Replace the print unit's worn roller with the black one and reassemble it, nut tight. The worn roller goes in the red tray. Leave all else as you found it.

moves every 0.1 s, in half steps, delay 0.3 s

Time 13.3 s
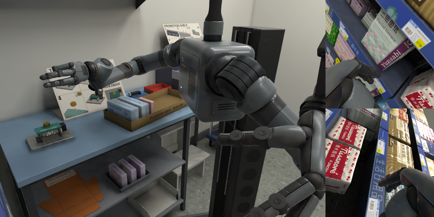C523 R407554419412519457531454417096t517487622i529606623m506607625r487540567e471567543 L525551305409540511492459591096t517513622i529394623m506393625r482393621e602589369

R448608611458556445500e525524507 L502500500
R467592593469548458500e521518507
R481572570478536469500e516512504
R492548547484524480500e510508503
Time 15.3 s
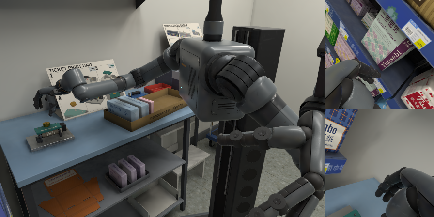C523 R371598471468595503415469542048t517513624i526578625m506578625r487540567e468579526 L525551305409540510492459591096t517513622i529394623m506393625r482393621e601589370

R480504518491540477500t500508499i500496500m500496500r500500499
R482506514492534481500t500499500i500502500m500501501r500500501
R487512510496526485500
R493524507497514492500i500502500
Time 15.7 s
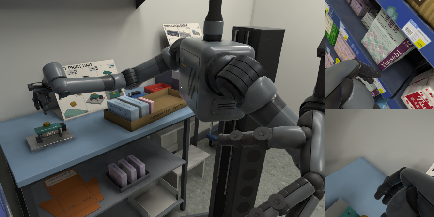C523 R367599474488599503429489569035t517521623i526572624m506573624r487540566e460575512 L525551304409540510492459591096t517513622i529394623m506393625r482393621e601589370

R498534504500504498500m500501500
R500526502
R500508502500500502500
R500500500
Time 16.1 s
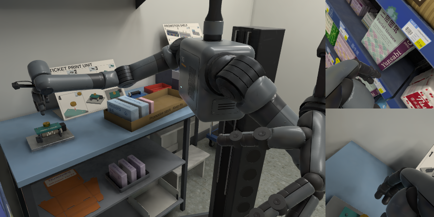C523 R364602476500600500443500582037t517520623i526573624m506573624r487540567e456570502 L525551304409540510492459591096t517513622i529394623m506393625r482393621e601589370

hold
L502500500
hold
R502512498
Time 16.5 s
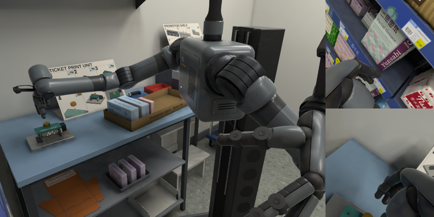C523 R364606477500600500443500582038t517520623i526574625m506574624r487540567e457571502 L525551304409540510492459591096t517513622i529394623m506393625r482393621e601589370

R509534495e505512505
R511546495
R508542497
R504534497
R502528500
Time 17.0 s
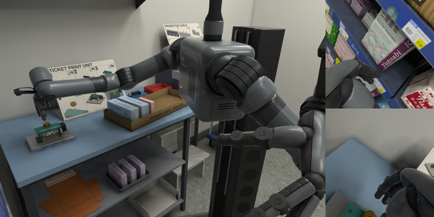C523 R365609476500600500443500582038t517520623i526574625m506574624r487540567e457573502 L525551305409540510492459591096t517513622i529394623m506393625r482393621e602589370

R502520500
hold
R500500500
Rt500500501
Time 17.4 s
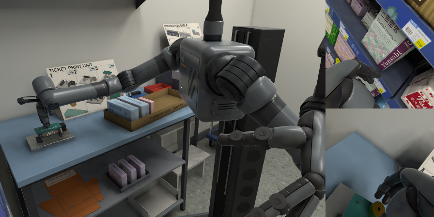C523 R366617476500600500443500582038t517520623i526574625m506574624r487540567e459576502 L525551304409540510492459591096t517513622i529394624m506393625r482393621e602589370

hold
hold
Rt500499500
Rt500505500i500496500m500496500
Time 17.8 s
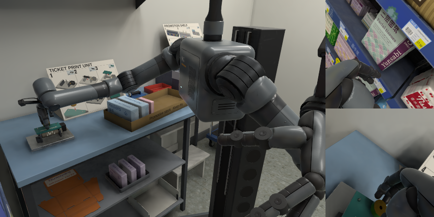C523 R366618476500600500443500582038t517520623i526574625m506574624r487540567e459576502 L525551305409540510492459591096t517513622i529394624m506393625r482393621e602589370

R500502502500500498500t500506500m500495500
Ri500495500m500495500
R502502504t500506500i500495500m500495500
Rt500505500i500496500m500495500
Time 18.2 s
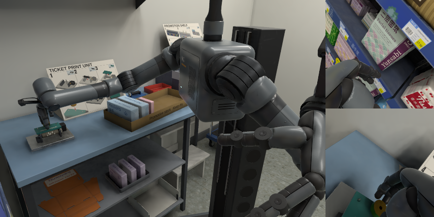C523 R366618476500600500443500582037t517520624i526573625m506573624r487540567e459576502 L525551305409540510492459591096t517513622i529394623m506393625r482393621e602589370

R500502502t500505500i500495500m500495500 L498498502
Rt500505499i500498500m500498500
Rt502521493i499490497m500491496r500500498
Rt504536484i499483494m500484492r500500497
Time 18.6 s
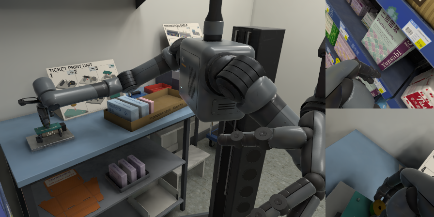C523 R367618476500600500443500582025t517526624i525568625m506567625r487540567e459576502 L525551304409540510492459591096t517513622i529394623m506393625r482393621e602589370

Rt505542479i498479492m500480490 L500500500
Rt505540480m500481491r500500497
Rt505540480i498478492m500480491r500500497
Rr500500497
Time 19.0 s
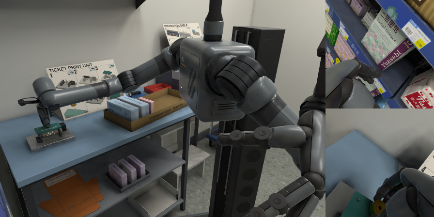C523 R367618476501600500443500582021t517528623i525566624m506565624r487540566e459576502 L525551305409540510492459591096t517513622i529394624m506393625r482393621e602589370

R500502502500496500500r500500497
R500502502500486500500
R500502502500474500500r500500497
R500502502498460500500
